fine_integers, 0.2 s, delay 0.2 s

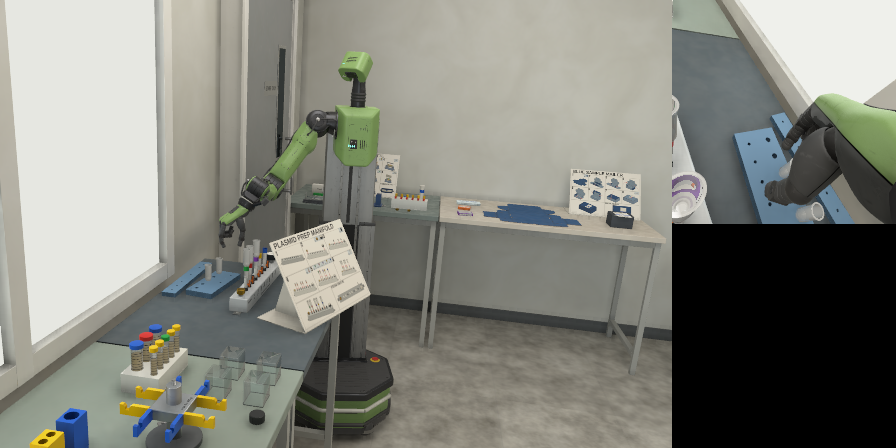R 549 -475 173, 5 2 -100, 39 -92 0, 27, tips 15 18 125, 15 76 125, 7 44 74, -10 40 66. Base. Camera 2620 -275 803, -96 8 -25, 7 100 6
54941,-47529,17319,-30636,-6275,-765,2743,1487,1752,12459,1506,7610,12515,655,4378,7388,-1034,4030,6561,0,0,0

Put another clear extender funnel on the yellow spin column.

52523,-54072,12248,-31160,-2558,-1688,2742,1493,1757,12465,1509,7621,12514,657,4355,7318,-1036,4029,6574,-6,0,1
